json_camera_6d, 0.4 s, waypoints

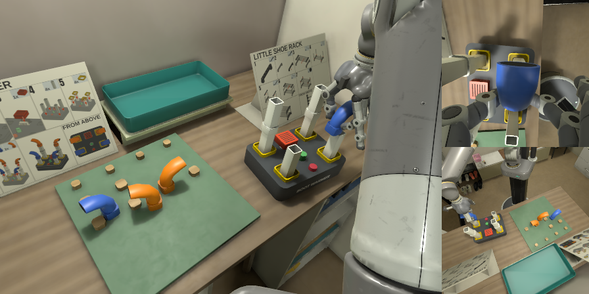R 341 -82 824, -7 71 71, 53 63 -57, 31, tips 0 -29 175, 30 98 176, 0 25 177, -30 104 173. Camera 706, 8 -72 -69
{"arm": {"position": [0.341, -0.082, 0.824], "rotation": [0.848, -0.331, 0.415, 0.526, 0.627, -0.575], "gripper": 0.031, "thumb": [0.000, -0.029, 0.175], "index": [0.030, 0.098, 0.176], "middle": [0.000, 0.025, 0.177], "ring": [-0.030, 0.104, 0.173]}}

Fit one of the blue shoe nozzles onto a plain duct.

{"arm": {"position": [0.350, -0.083, 0.828], "rotation": [0.848, -0.331, 0.415, 0.526, 0.627, -0.575], "gripper": 0.016, "thumb": [0.000, -0.014, 0.171], "index": [0.030, 0.098, 0.176], "middle": [0.000, 0.003, 0.169], "ring": [-0.030, 0.104, 0.173]}}
